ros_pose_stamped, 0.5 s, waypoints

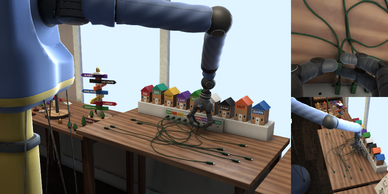R 672 -664 46, 7 17 -98, 28 94 18, 4, tips 0 -15 158, 15 10 159, -15 12 160. Base. Camera -1039 -843 649, 93 27 -25, 28 -96 0
pose: {position: {x: 0.6721, y: -0.6636, z: 0.0460}, orientation: {x: 0.146, y: 0.985, z: 0.088, w: 0.023}}
gripper: {position: 0.0038}
thumb: {thumb_x: 0.0000, thumb_y: -0.0150, thumb_z: 0.1582}
index: {index_x: 0.0152, index_y: 0.0104, index_z: 0.1589}
middle: {middle_x: -0.0152, middle_y: 0.0123, middle_z: 0.1599}
base: {forward: 0.0000, left: 0.0000, turn_left: 0.000}

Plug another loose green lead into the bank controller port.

pose: {position: {x: 0.6941, y: -0.7075, z: 0.0334}, orientation: {x: 0.147, y: 0.985, z: 0.086, w: 0.025}}
gripper: {position: 0.0000}
thumb: {thumb_x: 0.0000, thumb_y: 0.0001, thumb_z: 0.1480}
index: {index_x: 0.0152, index_y: -0.0004, index_z: 0.1526}
middle: {middle_x: -0.0152, middle_y: -0.0009, middle_z: 0.1521}
base: {forward: 0.0001, left: 0.0000, turn_left: 0.000}
